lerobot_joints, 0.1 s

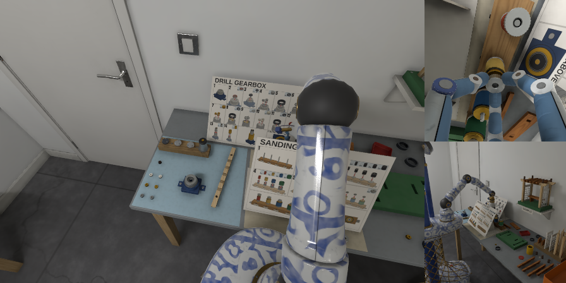R joints -10 44 -23 89 20 51 -8, 578 -53 113, 0 0 -100, 98 -22 0, 20, tips 0 -18 146, 15 9 146, -15 9 146. Torso joints 582. Base. Camera 15 166 780, 61 13 -78, 20 -98 0
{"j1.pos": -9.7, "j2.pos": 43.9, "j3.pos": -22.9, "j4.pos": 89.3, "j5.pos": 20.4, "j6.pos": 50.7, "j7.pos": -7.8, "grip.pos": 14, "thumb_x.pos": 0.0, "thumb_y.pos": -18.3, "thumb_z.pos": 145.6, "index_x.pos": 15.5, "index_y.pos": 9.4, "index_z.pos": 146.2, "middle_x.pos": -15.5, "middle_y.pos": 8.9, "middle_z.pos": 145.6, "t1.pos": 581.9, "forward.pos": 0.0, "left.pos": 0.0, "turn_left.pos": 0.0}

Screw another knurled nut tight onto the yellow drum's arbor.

{"j1.pos": -14.4, "j2.pos": 45.5, "j3.pos": -29.8, "j4.pos": 89.2, "j5.pos": 26.3, "j6.pos": 52.3, "j7.pos": 18.6, "grip.pos": 4, "thumb_x.pos": 0.0, "thumb_y.pos": 2.0, "thumb_z.pos": 134.3, "index_x.pos": -12.4, "index_y.pos": -7.3, "index_z.pos": 127.2, "middle_x.pos": 10.2, "middle_y.pos": -6.0, "middle_z.pos": 128.2, "t1.pos": 582.0, "forward.pos": 0.1, "left.pos": 0.0, "turn_left.pos": 0.0}
